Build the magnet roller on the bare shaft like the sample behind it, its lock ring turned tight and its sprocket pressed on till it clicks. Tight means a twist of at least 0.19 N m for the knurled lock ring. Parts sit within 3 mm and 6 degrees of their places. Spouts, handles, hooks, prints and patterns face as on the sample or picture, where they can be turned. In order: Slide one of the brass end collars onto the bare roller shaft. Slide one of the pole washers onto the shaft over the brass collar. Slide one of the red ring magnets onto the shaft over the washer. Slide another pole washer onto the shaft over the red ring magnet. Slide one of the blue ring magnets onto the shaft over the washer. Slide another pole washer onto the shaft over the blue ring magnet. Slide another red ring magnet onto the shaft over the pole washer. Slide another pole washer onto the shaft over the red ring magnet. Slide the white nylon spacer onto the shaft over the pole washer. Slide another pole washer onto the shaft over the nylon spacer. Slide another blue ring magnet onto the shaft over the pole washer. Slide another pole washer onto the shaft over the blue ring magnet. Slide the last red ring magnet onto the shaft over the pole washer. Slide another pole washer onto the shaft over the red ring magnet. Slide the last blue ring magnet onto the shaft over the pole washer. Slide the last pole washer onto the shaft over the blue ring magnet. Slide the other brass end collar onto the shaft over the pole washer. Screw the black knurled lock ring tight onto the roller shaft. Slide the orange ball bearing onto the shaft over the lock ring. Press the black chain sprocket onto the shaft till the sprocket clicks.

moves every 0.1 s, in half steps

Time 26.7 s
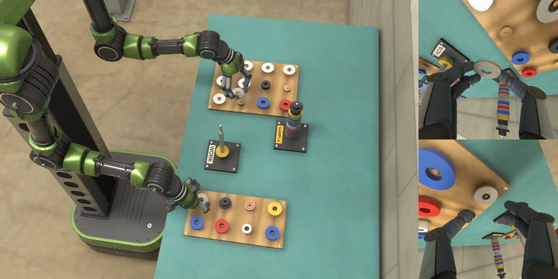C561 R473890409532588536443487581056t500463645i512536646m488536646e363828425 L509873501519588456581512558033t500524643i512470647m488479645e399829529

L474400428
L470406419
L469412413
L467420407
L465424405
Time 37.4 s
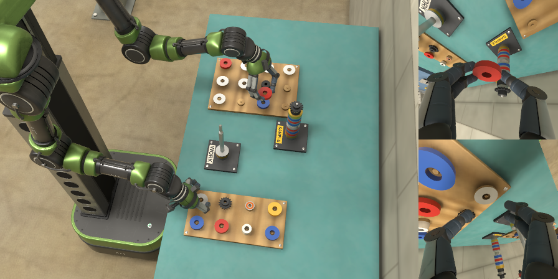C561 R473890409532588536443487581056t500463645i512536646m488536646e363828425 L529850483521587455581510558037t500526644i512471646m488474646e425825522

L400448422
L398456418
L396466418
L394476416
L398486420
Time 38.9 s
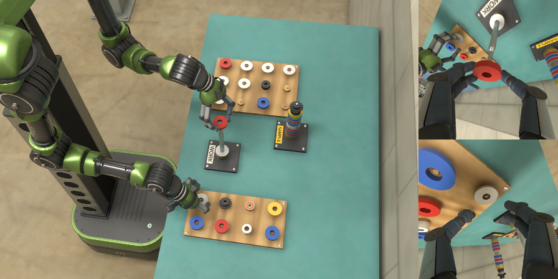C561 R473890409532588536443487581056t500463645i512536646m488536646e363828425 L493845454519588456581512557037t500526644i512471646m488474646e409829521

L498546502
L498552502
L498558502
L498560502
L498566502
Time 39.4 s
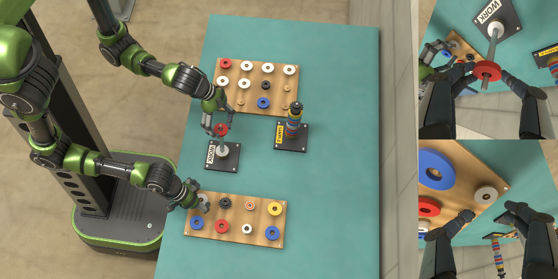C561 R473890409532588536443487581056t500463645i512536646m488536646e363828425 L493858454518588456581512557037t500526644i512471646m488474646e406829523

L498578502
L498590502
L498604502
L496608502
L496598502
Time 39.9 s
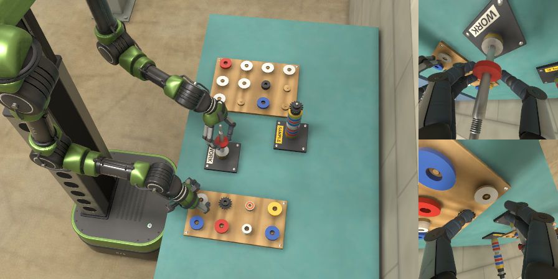C561 R473890409532588536443487581056t500463645i512536646m488536646e363828425 L493879454518588456581512557037t500526644i512471646m488474646e404829525

R498502500 L496580502
R498522500 L498560502
R498542502 L498542502
R496548502 L498528502
R498540502 L498518502
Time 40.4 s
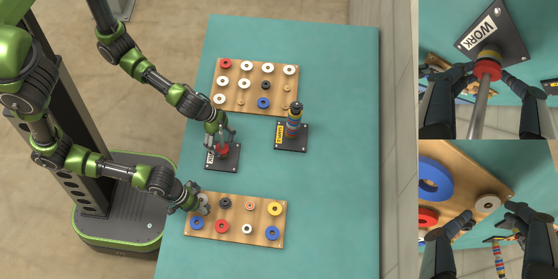C561 R473896409532588536443487581056t500463645i512536646m488536646e364828425 L493891454518588456581512557037t500526644i512471646m488474646e404829525

R498524502500500498500 L498510502
Lt500480494i500522494
hold
hold
Rt500504500i500496500m500496500 L498498504t500485496i500516496m500512497
Rt500512500i500488500m500488500 Lt500495499i500506499m500504499
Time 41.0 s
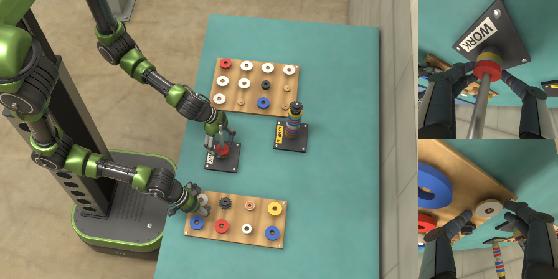C561 R473898409532587536443488581056t500463645i512536646m488536646e364828425 L493892454518588456581512557037t500527644i512472646m488475646e404829525

L496498506t500501500i500499500m500499500
Rt500504500i500497500m500497500 L493498508t500502500i500498500m500498500
R498500502t500503499i500498499m500499499 L482496523t500503500i500497500m500497500
Rt500512496i500490497m500494498 L473492540t500503500i500496500m500496500
Rt500521493i500482495m500486496 L472486570t500510500i500492500m500489500
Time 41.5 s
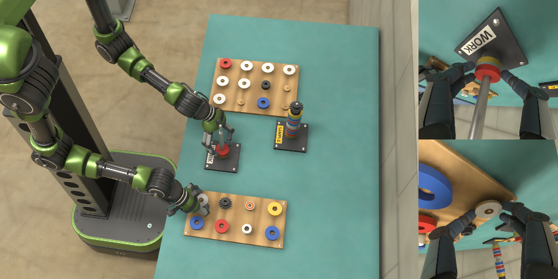C561 R473899409532587536443488581039t500471645i512529646m488526646e364828425 L491891457518588456581512557045t500531645i512468647m488469646e401829527

R498496502t500519493 L481482593m500489500
R500484502t500520493i500477493m500487496 L508482605t500507501m500492500
R500470502t500517495i500478494m500488497 L536484605m500497500
R502450504t500514497i500480495m500491498 L564488599498500498500
R504432506t500511498i500481496m500493498 L581490591i500499500m500501500
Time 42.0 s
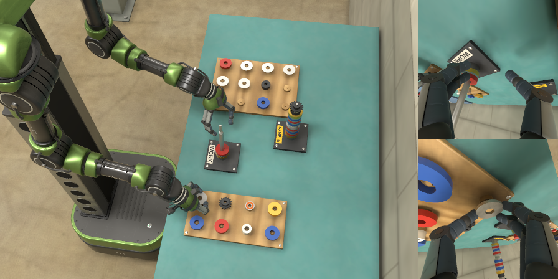C561 R473894409532587536443488581033t500475643i512530646m488521645e363828425 L494888478518588456581512557062t500540646i512462647m488460646e393829532

R507408515 L590494585
R510390525t500515496i500480495m500491497 L594496580500498498500
R517378539t500518494i500479494m500490497 L596498576500498496500
R520376550t500520493i500477493m500488496 L599500572
R526380558 L599504570
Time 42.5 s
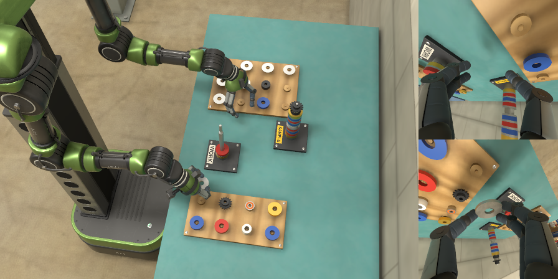C561 R476872415532588536443488581033t500474644i512529647m488521645e363828423 L515887495519587455581512557062t500540646i512461647m488461646e405829528

R529386566 L597508564500500498500
R532392575 L584510555
R534396581 L567510543
R537402587 L540506527
R539412593
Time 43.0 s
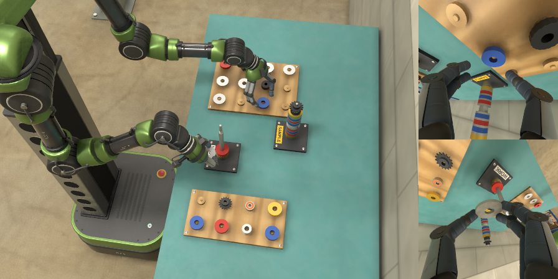C561 R484848431532588536443488581033t500475644i512529647m488520645e375829420 L532890506520587455581511557062t500540646i512461647m488461646e421827528

R541428595
R541444595 L498498500
R538466585 L498498500
R531484569
R517494541
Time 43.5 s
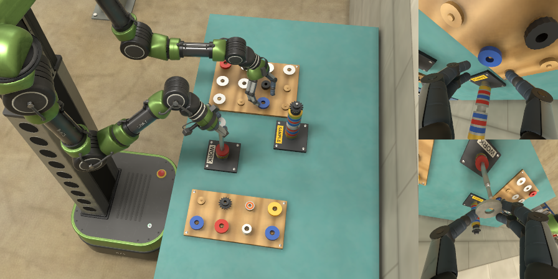C561 R492837451532588536443488581033t500475644i512529647m488520645e392829424 L533890507520587455581511557062t500540646i512461647m488461646e422827528

hold
R498498504
hold
hold
R500534500502500502500 Lt500497500i500503500m500503500
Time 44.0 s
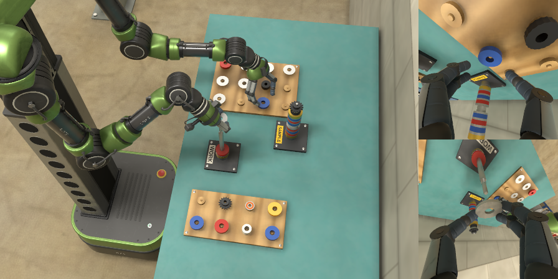C561 R493837453532587536443488581033t500475644i512529647m488520645e393828424 L533890507520587455581511557062t500540646i512461647m488461646e422827528

R500566500504500506500 Lt500494499i500505500m500505500
R498576500 Lt500498500i500502500m500503500
R496564500 Lt500492498i500506499m500506499
R496556500 Lt500501500i500499500m500500501
R496556500 Li500499500m500499500
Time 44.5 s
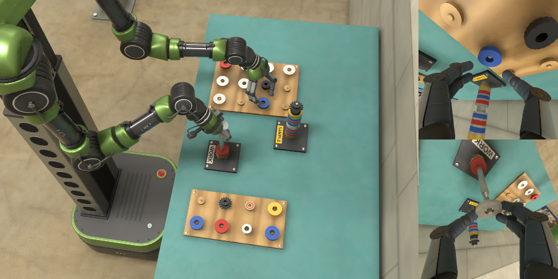C561 R494851453530588538443485581033t500475644i512529647m488520645e389829423 L533890507520587455581511557050t500533644i512466646m488466646e422827528

R496560500t500518494m500488495 Lt500504501
R498562500 Lm500499500
R498572500502500498500
R498584498
R498596498
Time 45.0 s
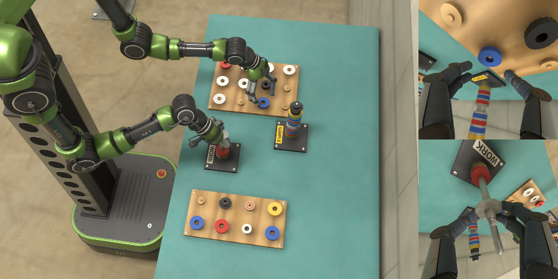C561 R494866453530587538443484581033t500475644i512529647m488520645e385829422 L533890507520587455581511557056t500537645i512464646m488464647e422827528

R498600500
R496592500
R496576500t500516496i500478493m500491496 L498502500
R496556500t500518495i500476492m500489496 L498522498
R498538500 L498542498
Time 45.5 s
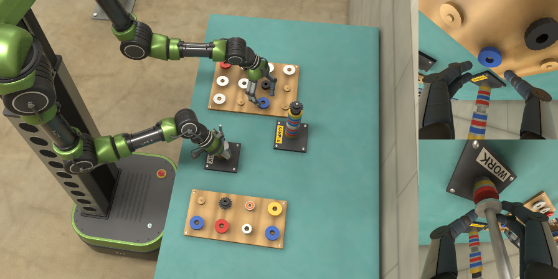C561 R493885453530587538443484581033t500474644i512529647m488519645e384829421 L533891507520587455581511557056t500537645i512464646m488464647e422827528

R498526500t500519494i500477493 L498548498500500498500
R498518500 L498540500
L498524500
hold
hold
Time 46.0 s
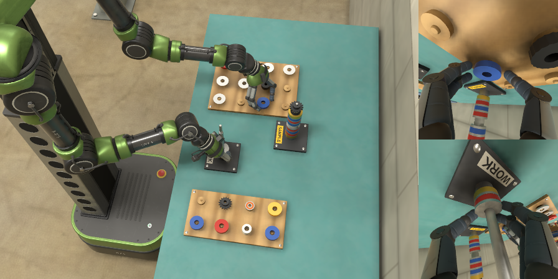C561 R494889454530587538443484581032t500474644i512529646m488519645e384829421 L533898507521587455581510557056t500537645i512464646m488464647e423826527

hold
R498502498t500514496i500482495m500492497 Lt500496500i500504500m500504500
R496500498t500505499i500494499m500497499 Lt500488500i500512500m500512500
Rt500499500i500501500m500501500 Lt500488500m500512500
R492500495t500498500i500502500m500502500 Lt500497500i500502500m500502500
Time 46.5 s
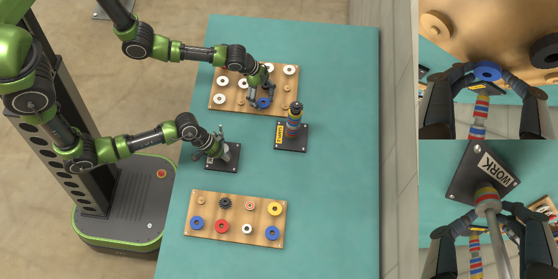C561 R493889453530587538443484581034t500474644i512530647m488520645e384829421 L533899507521587455581510557041t500529646i512471647m488472647e423826527

R479496482t500497500i500503500m500504500 Lt500492497i500506498m500505498
R465490465t500496500i500503500m500505500 Lt500483494i500514496m500511496
R463484433t500487501i500510500m500516501 Lt500478492i500518495m500516495
R473482404i500507500m500516500 L496496500t500480493i500518495
R495484383t500492501 L496484500t500479493i500521494m500517495
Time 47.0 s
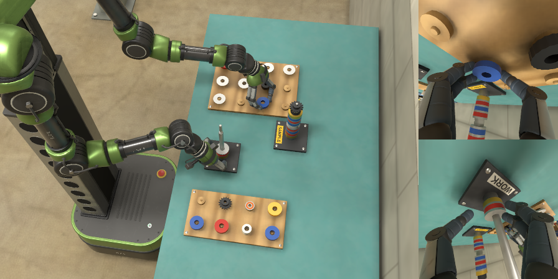C561 R488887446530587538443484581052t500465645i512536647m488532646e376829419 L533899507521587455581510557037t500526644i512471646m488473646e423826527

R516488377498500500500m500505500 L498470498
R530492376m500500501 L496452496
R540494377 L493434491i500521494
R544496377 L483414481
R546498379m500499500 L474396468
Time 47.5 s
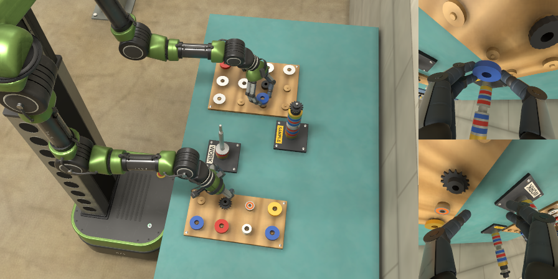C561 R493885419530587538443484581062t500460646i512539647m488540647e382829420 L532890506521587455581510557037t500526644i512471646m488474646e420827527

R549500379496500500500 L463390455
R551502382 L456388442
R553506384 L449396436
R551508388 L443402429
R546510403 L440410423
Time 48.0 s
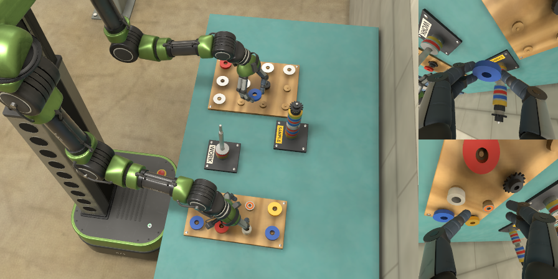C561 R506887391530588537443485580062t500460646i512539647m488539647e398828414 L522865493521587456581510558037t500526644i512471646m488474646e413828526

R536508423 L436414419
R522506454 L432420415
R510502479 L429426412
R500500494498500500500 L427436410
L425444406
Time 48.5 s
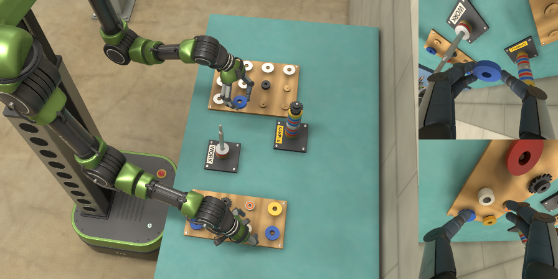C561 R511888380530588537443485581062t500460646i512539647m488539647e406825409 L508848474521587456581510558037t500526644i512471646m488474646e409829524

L427458406
L431470410
L440484425
L452494442
L471498466
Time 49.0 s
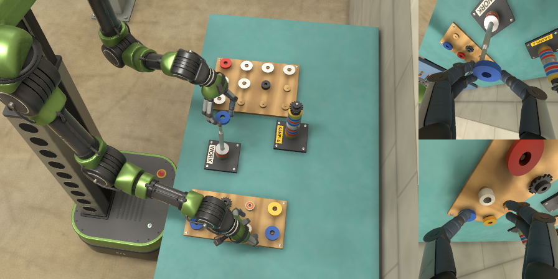C561 R511888380530588537443486581062t500460646i512539647m488539647e406825409 L494842456521587456581510558037t500526644i512471646m488474646e408829521

L485500485
hold
hold
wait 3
R498498504 L498498504
hold
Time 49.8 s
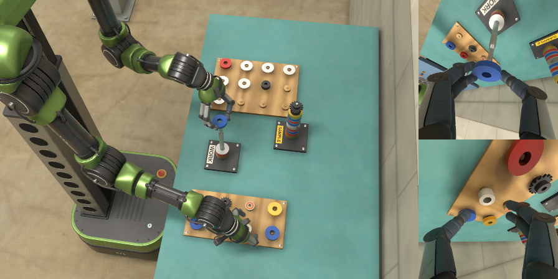C561 R511888380530588536443486581062t500460646i512539647m488539647e406825409 L493842454521587455581510557037t500526644i512471646m488474646e408829521

hold
hold
L498512502502500504500
L500526502503500508500
L500538502t500480494i500522493
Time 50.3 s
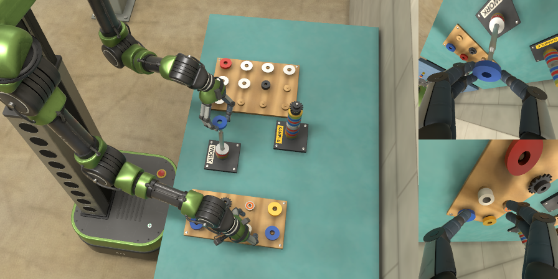C561 R511888381530588536443486581062t500460646i512539647m488539647e406825409 L493845454518588456581512557037t500526644i512471646m488474646e409829521

L500542502
L498550502502500500500
R498496502 L496554502
L496558502
L498560502
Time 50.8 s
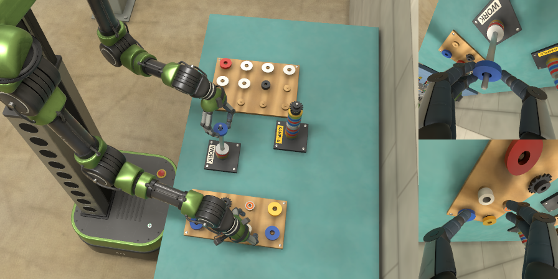C561 R511888381530588536443486581062t500460646i512539647m488539647e406825409 L493857454518589457581512558037t500527644i512472646m488474646e407829523

L498570502
L498580502
L498594504
L498598504
L498590504
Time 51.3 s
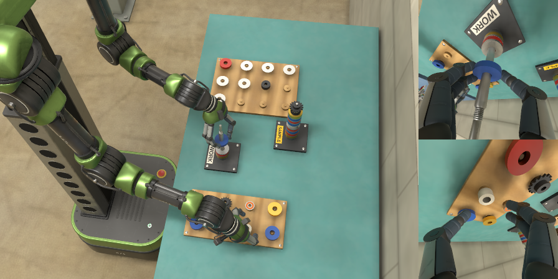C561 R511888380530588536443486581062t500460646i512539647m488539647e406825409 L493874454517589457581512557037t500527644i512472646m488474646e404829525

L498574504
L498554504
L496538504
L498526504
L498518504
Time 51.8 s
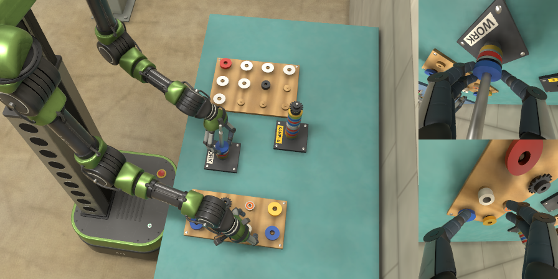C561 R511888380530588536443486581062t500460646i512539647m488539647e406825409 L493886454518589457581512558037t500527644i512472646m488474646e404829525

R498498502
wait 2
L498502504t500489497i500511497m500508498
L496502506t500499500i500500501m500501500
Lt500502500i500499500m500499500
L493502510t500503500i500498500m500498500
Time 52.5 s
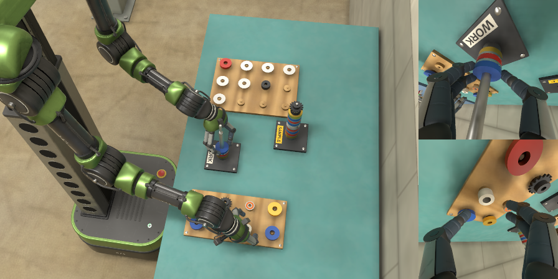C561 R511888380530588536443486581062t500460646i512539647m488539647e406825409 L493887454518589457581512558041t500529645i512470647m488472646e404829525

L482498527t500503500i500497500m500497500
L470494550t500508500i500492500m500492500
L463492583t500510501i500492500m500489500
L467492610t500508501m500490500
L478494627498500500500m500494500
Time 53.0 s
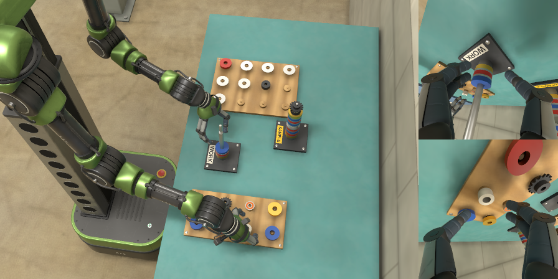C561 R511888381530588537443486581062t500460646i512539647m488539647e406825409 L487887466517589457581512558060t500539645i512462646m488461646e395829533

L491494636m500499500
L503498637
L511502637498500498500
L516506636m500501500
L518510632
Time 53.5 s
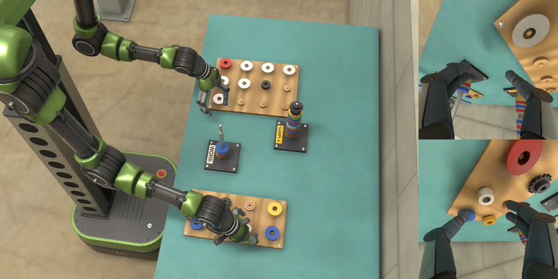C561 R511888381530588537443486581062t500460646i512539647m488539647e406825409 L488887499517588455581513557062t500540646i512461646m488460646e381827534

L517514616500498498500
L515516593
L509512559
hold
hold
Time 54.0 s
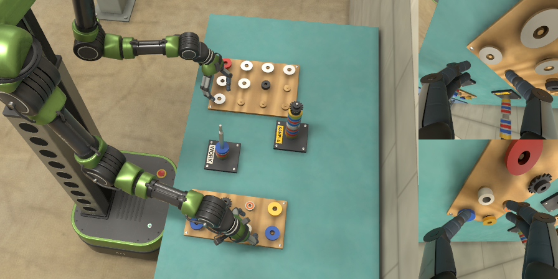C561 R511888381530588536443486581062t500460646i512539647m488539647e406825409 L491889514518588455581513557062t500540646i512461646m488460646e381828529

hold
hold
L498500500
L498504500t500497500i500503500m500504500
L498522500t500494499i500504500
L498542500t500498500i500502500m500503500
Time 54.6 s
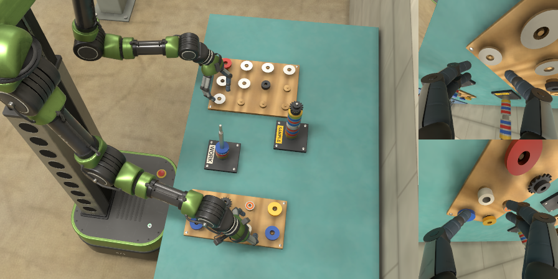C561 R511888381530588536443486581062t500460646i512539647m488539647e406825409 L491891514518588456581512558057t500537645i512463646m488463646e381828529

L498550500t500492499i500506500m500506500
L498542500t500501500i500500501m500501500
L498526500i500499500
Li500498500m500498500
hold
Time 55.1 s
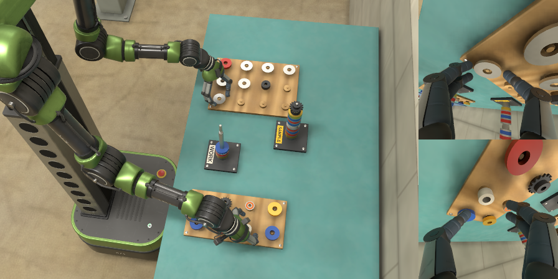C561 R511888381530588536443486581062t500460646i512539647m488539647e406825409 L491898514518588456581512558054t500535645i512464647m488465646e382828529

hold
Lt500496501i500504500m500504500
Lt500489500i500512500m500512500
Lt500488500i500512500
Lt500497500i500503500m500502500
Lt500492498i500507498m500505499
